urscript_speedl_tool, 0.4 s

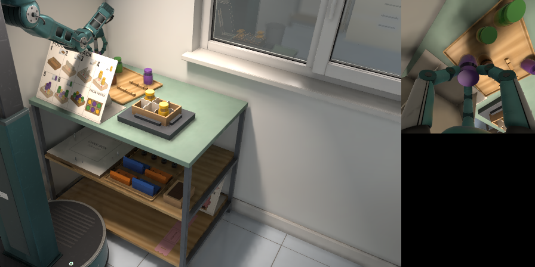R -488 818 1901, 0 100 2, 96 1 -27, 36, tips 0 -26 152, 23 14 152, -23 13 151. Base. Camera 1795, 4 56 83, 100 -6 0

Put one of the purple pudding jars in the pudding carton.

speedl(in_tool([-0.034, 0.103, -0.068, 0.01, 0.02, 0.74]), a=5)
rq_move(218)
set_thumb([0.000, 0.000, 0.000])
set_index([0.000, 0.000, 0.000])
set_middle([0.000, 0.000, 0.000])
set_base([0.000, 0.000, 0.000])
